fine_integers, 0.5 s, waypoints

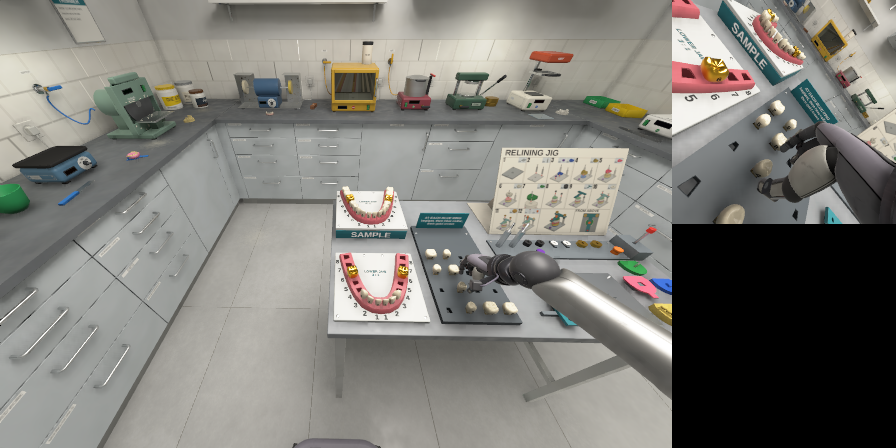R 483 -343 53, 0 0 -100, 100 2 0, 28, tips 13 12 105, 13 67 105, 6 36 62, -8 34 55. Base. Camera 134 -1 567, 74 1 -67, 2 -100 0
48343,-34274,5257,-21953,-22426,1,2780,1286,1151,10481,1251,6746,10508,558,3637,6202,-836,3358,5518,0,0,0

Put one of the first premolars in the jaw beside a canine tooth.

48422,-34457,5019,-22219,-22195,12,2754,1283,1183,10479,1254,6752,10505,559,3642,6164,-834,3358,5528,2,-4,0
